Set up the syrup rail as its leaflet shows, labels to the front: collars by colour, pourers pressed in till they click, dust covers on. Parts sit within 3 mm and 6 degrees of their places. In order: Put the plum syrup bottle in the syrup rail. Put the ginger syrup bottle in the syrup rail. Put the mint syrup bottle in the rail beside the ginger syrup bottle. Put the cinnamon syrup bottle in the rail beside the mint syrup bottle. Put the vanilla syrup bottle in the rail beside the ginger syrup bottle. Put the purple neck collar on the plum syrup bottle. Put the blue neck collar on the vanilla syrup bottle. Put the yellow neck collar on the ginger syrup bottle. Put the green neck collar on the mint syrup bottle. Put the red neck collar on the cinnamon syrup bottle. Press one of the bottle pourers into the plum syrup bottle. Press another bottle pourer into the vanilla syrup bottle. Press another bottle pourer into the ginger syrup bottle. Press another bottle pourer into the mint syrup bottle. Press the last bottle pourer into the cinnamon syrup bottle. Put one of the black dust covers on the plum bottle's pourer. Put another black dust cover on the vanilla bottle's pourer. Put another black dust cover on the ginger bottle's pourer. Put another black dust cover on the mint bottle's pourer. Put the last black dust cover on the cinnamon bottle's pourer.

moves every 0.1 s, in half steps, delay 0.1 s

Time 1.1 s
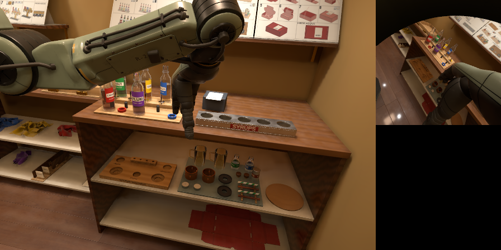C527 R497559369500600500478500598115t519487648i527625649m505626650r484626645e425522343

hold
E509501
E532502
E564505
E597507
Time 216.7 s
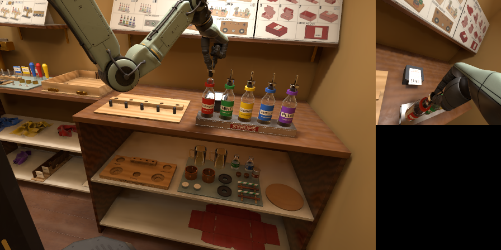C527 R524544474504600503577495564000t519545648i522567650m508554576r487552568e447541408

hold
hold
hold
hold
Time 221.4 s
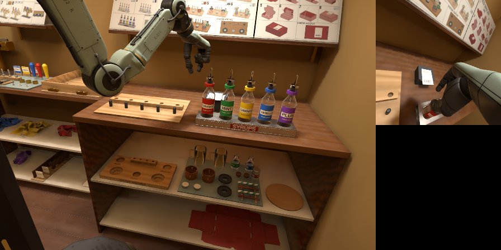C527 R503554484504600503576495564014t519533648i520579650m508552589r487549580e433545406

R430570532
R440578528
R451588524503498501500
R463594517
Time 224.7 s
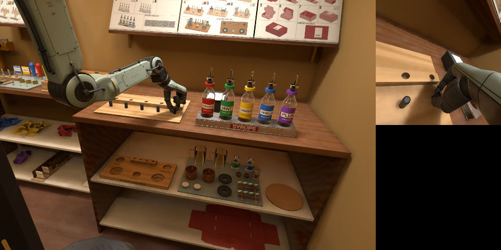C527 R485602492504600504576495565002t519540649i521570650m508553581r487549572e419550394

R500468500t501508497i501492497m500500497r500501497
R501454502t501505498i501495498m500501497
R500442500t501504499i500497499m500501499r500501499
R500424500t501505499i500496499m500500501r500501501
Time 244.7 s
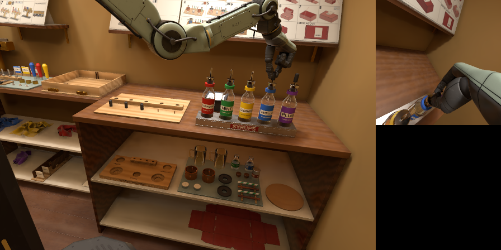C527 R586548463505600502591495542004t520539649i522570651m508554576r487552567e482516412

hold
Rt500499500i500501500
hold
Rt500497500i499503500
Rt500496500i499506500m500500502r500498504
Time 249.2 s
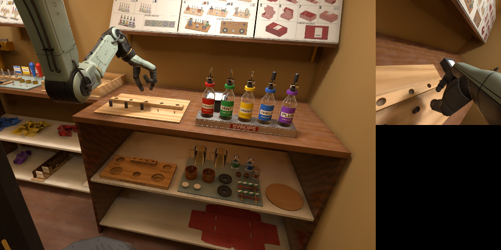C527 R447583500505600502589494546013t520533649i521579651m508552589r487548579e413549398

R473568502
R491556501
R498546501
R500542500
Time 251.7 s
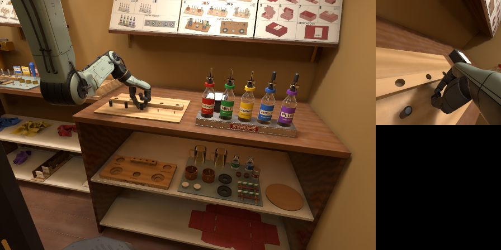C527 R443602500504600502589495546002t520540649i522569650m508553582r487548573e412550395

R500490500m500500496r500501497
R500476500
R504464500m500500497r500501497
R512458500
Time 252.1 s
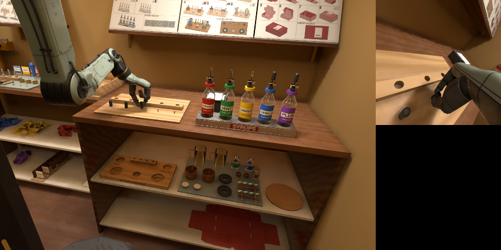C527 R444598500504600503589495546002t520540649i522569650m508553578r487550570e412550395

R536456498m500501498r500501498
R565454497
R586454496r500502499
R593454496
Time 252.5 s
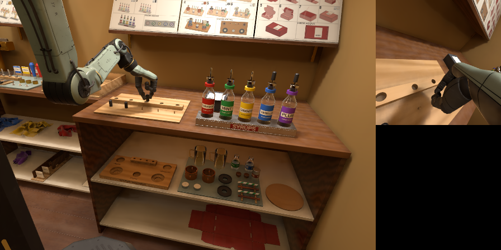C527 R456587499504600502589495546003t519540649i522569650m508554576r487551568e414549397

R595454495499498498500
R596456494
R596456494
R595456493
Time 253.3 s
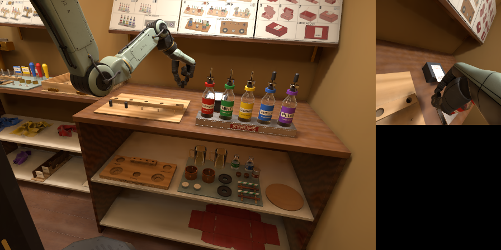C527 R499568496504600502588496547003t519540649i522569650m508554576r487552567e430545410

R592452479
R593452476
R590452472
R588450469499500498500
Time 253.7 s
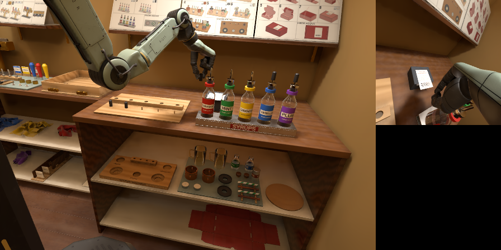C527 R520557491504600503588495547003t519540649i522569650m508554576r487552567e442541415

R586450466
R584448462
R581448457t503510497
R581448452
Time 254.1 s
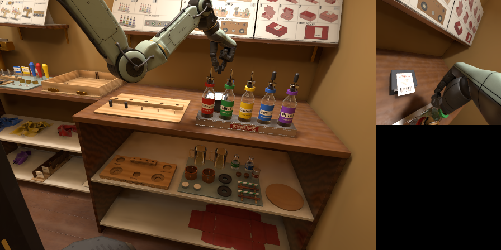C527 R539546482504600502588495547003t520540649i522569650m508554576r487552567e455534417

R580450451
R580456451
R581468452
R575484454
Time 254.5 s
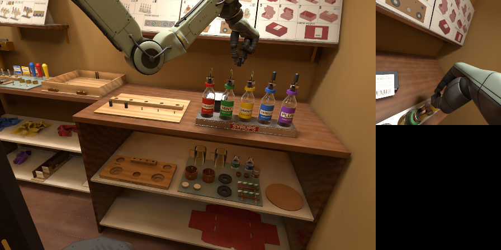C527 R557536471504600502588495547003t521540648i522569650m508554576r487552567e468527415

R554500466
R529516483
R509518495501500497500
Rt500510497
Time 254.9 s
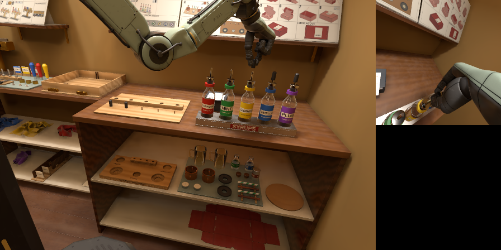C527 R565538466504600502588495547003t521540648i522569650m508554576r487552567e472525413

hold
hold
hold
R502502499
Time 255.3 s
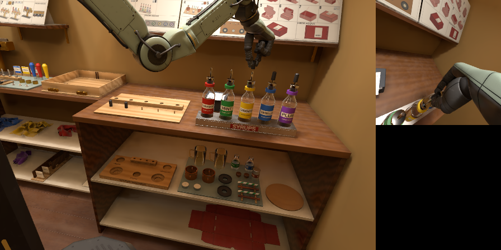C527 R565538466505600503588494547003t520540648i522569650m508554576r487552567e471525413

R502504499
R499508498
R499510498
R500510500
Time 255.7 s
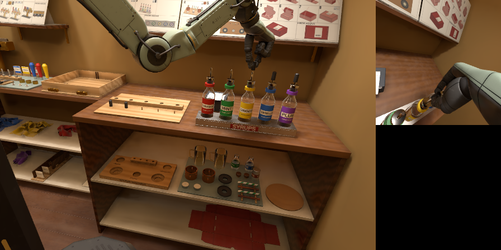C527 R565540466505600503588494547003t520540648i522569650m508554576r487552567e471526412

R500510500
R500512500
R500512500
R500510500
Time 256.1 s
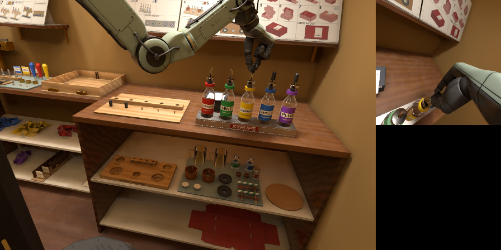C527 R565543466505600503588494547003t520540648i522569650m508554576r487552567e470527412

R500510500
R500512500
R500512500
R500510500
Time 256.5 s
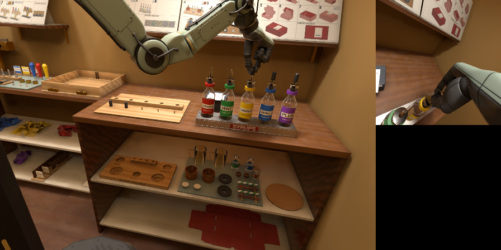C527 R565545466505600503588494547003t520540648i522569650m508554576r487552567e469527411

R500510500
R500510500
R500510500
R500508500
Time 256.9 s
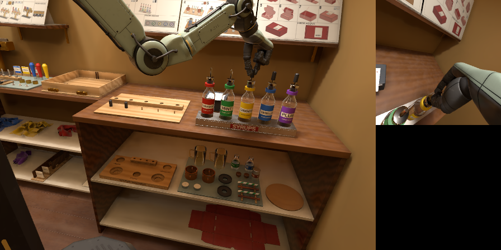C527 R565547466505600502588494547003t520540648i522569650m508554576r487552567e469528411

R498506501
R498502501
hold
hold
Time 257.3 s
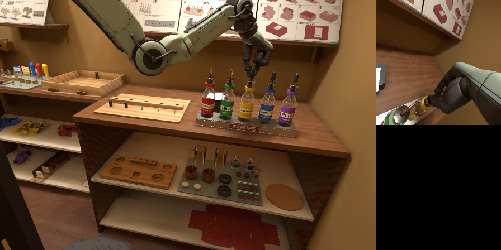C527 R565548466505600503588494547002t520540648i522569650m508554576r487552567e468528411

Rt501506499i501493498
Rt500502499i500498499
Rt500499500i500501500
hold
Rt500499500i500501500
Rt500499500i500501500
Rt500497500i499503500
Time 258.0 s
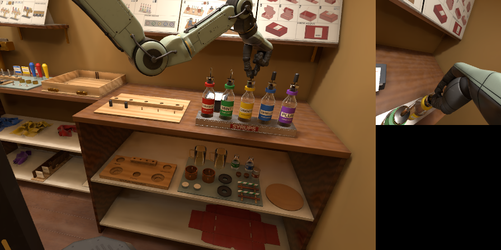C527 R565548466505600503588494547006t520538648i522571651m508554576r487552567e468528411

Rt500496500i499504500
Rt500498500m500500502r500499502
Ri500503500m500497505r500497507
Rt500501500m500499509r500497508
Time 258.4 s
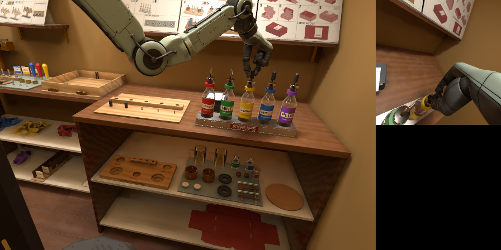C527 R565548466505600503588494547010t520535648i521575651m508554577r487551569e468528411

Rm500500505r500498508
Rm500500503r500499505
Ri499500499m500500503r500500504
Rm500501504r500500502
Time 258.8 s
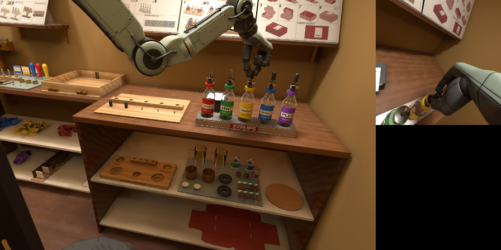C527 R565548466505600503588494547010t520536648i521577651m508552584r487548578e468528411

R500496500t500498500i499502500m500500503
R500484500t500497500m500500503
R500468500i500502500
R498454501
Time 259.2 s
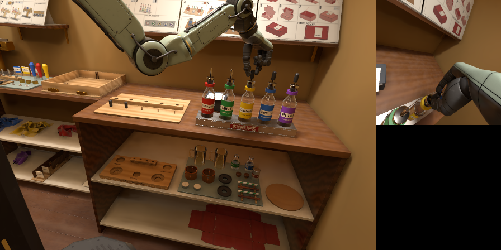C527 R565546466505600503588494547013t519534648i520579650m508552588r487548579e469527412

R490444503
R464438510499498503500
R437442516
R414466523500498500500
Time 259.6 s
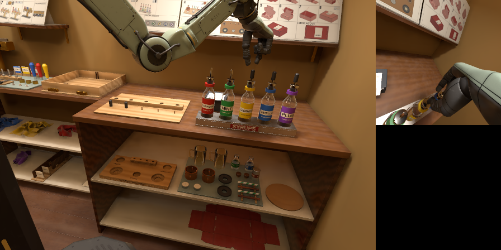C527 R560533468505600503588495548014t519533648i521579650m508552589r487548579e470526414

R401494528
R398516527498498501500
R398526527
R400534526499498503500
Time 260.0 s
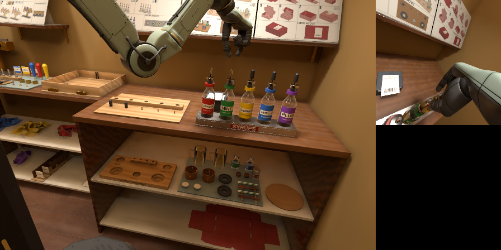C527 R539532473506600503587494549014t519533648i521579650m508552589r487548579e456534415

R401536525
R401538525499498503500
R402538527
R402538527499498503500
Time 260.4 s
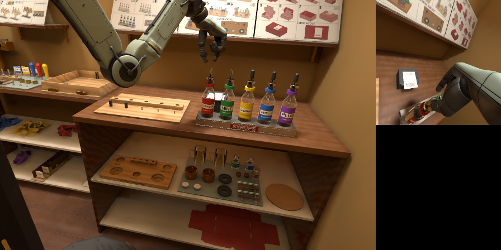C527 R517540479505600503587494550014t519533648i521579650m508552589r487548579e441541413

R404538526499496503500
R404536526
R403536524500498500500
R403536524500498500500
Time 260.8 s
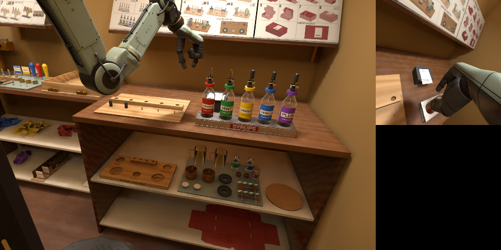C527 R495548485505600503586494551014t519533648i521579650m508552589r487548579e428546408

R401536525
R404536526499498503500
R404538526
R404536526501498502500
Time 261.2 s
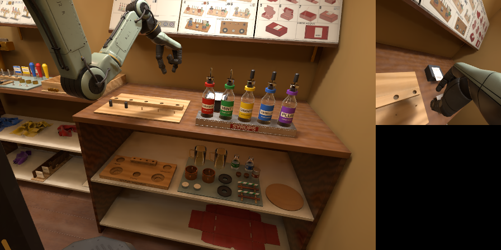C527 R473556490505600502585494552014t519533648i521579650m508552589r487548579e419548403

R404536526501496502500
R404536526
R405540523
R407544524501498502500
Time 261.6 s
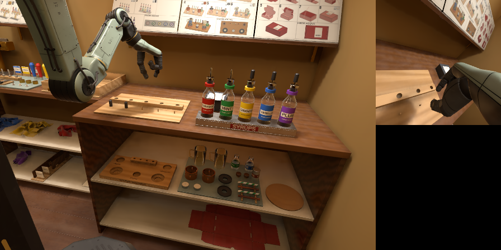C527 R452564496505600503584494553014t519533648i521579650m508552589r487548579e414549399

R410548525
R414556523
R422564520499498503500
R434574518
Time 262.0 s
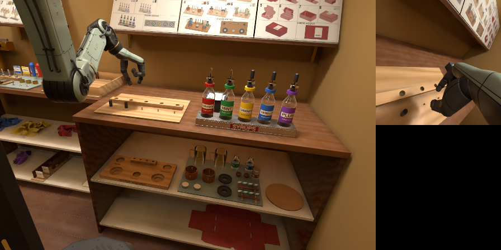C527 R432576501505600503584494554014t519533648i521579650m508552589r487548579e410549399

R450580513501498502500
R474572506
R491560501
R497550499
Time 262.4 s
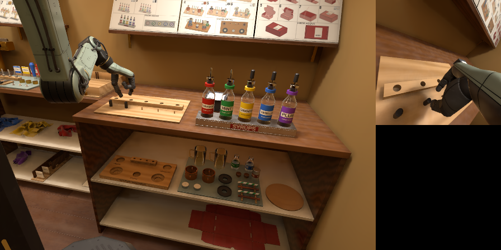C527 R422592504505600503583495555014t519533648i521579650m508552589r487548579e410549398

R500542500
R502534499
R502526499500500500500
R500514500
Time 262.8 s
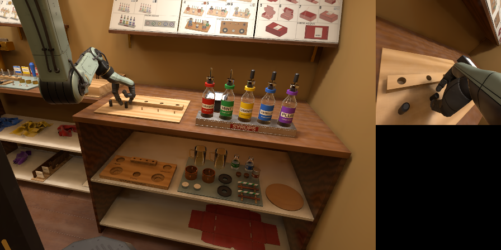C527 R422601504504600503583495555014t519533648i521579650m508552589r487548579e410549397

hold
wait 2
Rt500504500i500497500
Rt500505500i500496500
Ri500496500
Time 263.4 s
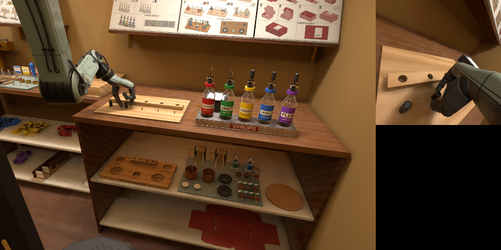C527 R422602504504600503583495555011t520535648i521578650m508552589r487548579e410549397

Rt500504500i500496500
Rt500503500i501496500
Rt500503500i501496500
Rt500504500i501496500
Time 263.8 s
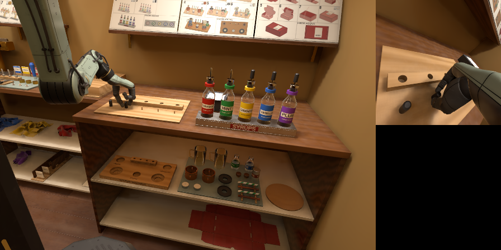C527 R422602504504600503583495555004t520539648i521573650m508552589r487548579e410549397

Rt500499500i499500500
Rt500503499i500496499m500500499r500500499
Rt501507498i501493498m500500496r500500497
Rt501510497i502491497r500500496
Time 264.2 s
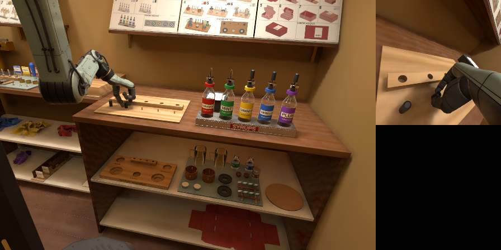C527 R422602504504600503583495555003t520540649i521571650m508552589r487549579e410549397

Rm500500496
Rt501510497i501491497m500500496r500500497
Rm500500496r500500497
Rm500500496r500500497
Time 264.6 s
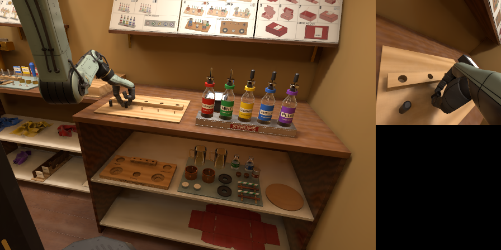C527 R422602504504600503583495555001t520541648i522571650m508553583r487549574e410549397

Rm500500496r500501497
hold
R500490500m500500497r500501497
R500478500
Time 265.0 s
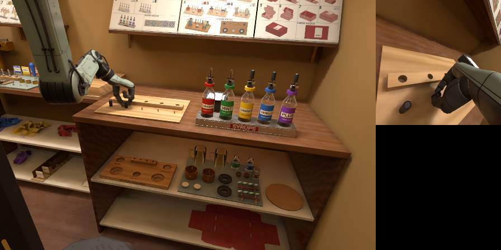C527 R422602504504600503583495555002t520541648i521571650m508553579r487550571e410549397

R500466500m500501498r500501497
R502456499
R509440499
R520426495
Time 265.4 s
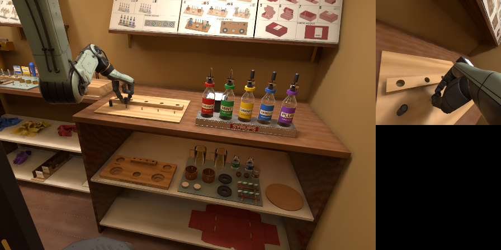C527 R423594504504600503583495555002t520541648i521571650m508554576r487551568e410549397

R538420489
R554424485r500501500
R568430481
R577440478
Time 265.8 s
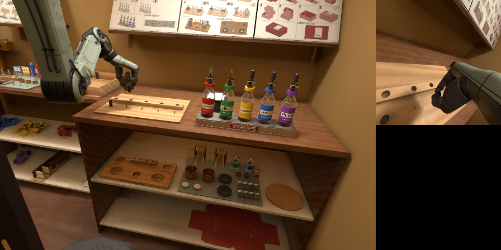C527 R432576501504600503583495555002t520541648i521571650m508554576r487551568e411549398

R584448476
R586454477
R588458476
R590462475
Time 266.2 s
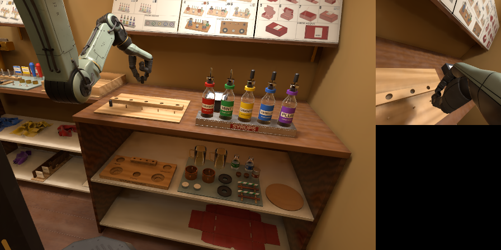C527 R451565496504600503583495555002t520541648i521571650m508554576r487551568e415549399

R592464474
R593464476
R593464476
R592464474
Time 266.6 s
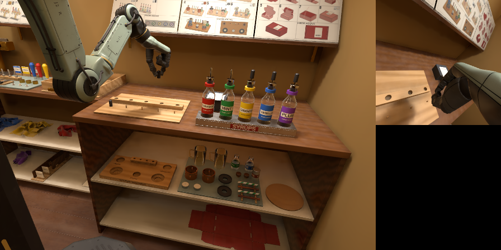C527 R471557490504600503583495555002t520541648i521571650m508554576r487552568e421548403

R592464474
R592464474
R592466474
R592466474
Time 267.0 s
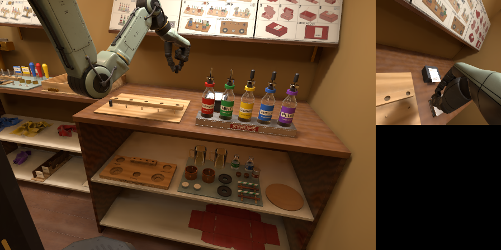C527 R492549485504600503583495555002t520541648i521571650m508554576r487552568e430545408

R592464474
R593464476
R593466476
R592466474
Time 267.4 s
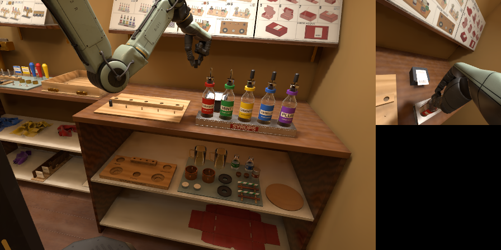C527 R513541479504600503583495555002t520541648i521571650m508554576r487552568e444541412

R593470473
R595476472
R590486475
R580500479
